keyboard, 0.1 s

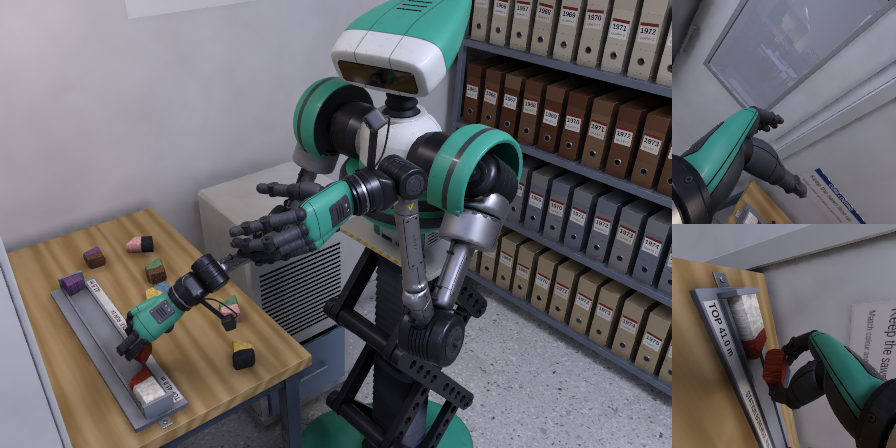R -415 844 952, -58 77 27, -53 -10 -85, 41, tips 16 18 124, 24 74 125, 6 73 125, -10 43 56, -22 41 51. L -118 405 729, -97 12 19, 18 -8 98, 96, tips 15 12 123, 21 -106 124, 4 -106 125, -13 -107 122, -28 -104 102. Base. Camera 924, 0 51 86, 100 1 0

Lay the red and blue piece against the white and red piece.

R> a2 f1 s4 e4 x15
